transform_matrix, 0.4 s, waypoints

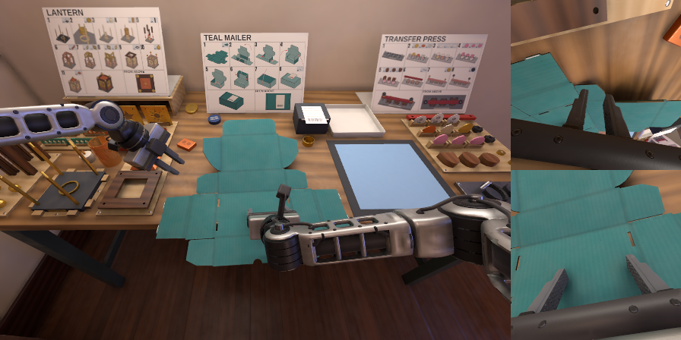R 415 -16 838, 73 10 -67, 13 -99 0, 88. L 508 247 907, 17 -44 -88, 91 -28 32, 24. Base. Head 3 48. Camera 117 4 1336, 67 3 -74, 5 -100 0
right matrix: 0.667 0.128 0.734 0.415 0.084 -0.992 0.096 -0.016 0.740 -0.003 -0.673 0.838; gripper: 0.088
left matrix: 0.382 0.908 0.173 0.508 0.854 -0.275 -0.442 0.247 -0.354 0.316 -0.880 0.907; gripper: 0.024
base: 0.000 0.000 0.000
head: 0.052 0.837

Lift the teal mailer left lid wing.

right matrix: 0.690 0.133 0.712 0.413 0.089 -0.991 0.099 -0.018 0.719 -0.005 -0.695 0.826
left matrix: -0.210 0.966 0.149 0.533 0.728 0.256 -0.636 0.243 -0.653 -0.026 -0.757 0.912; gripper: 0.029
base: 0.000 0.000 0.001
head: 0.054 0.837
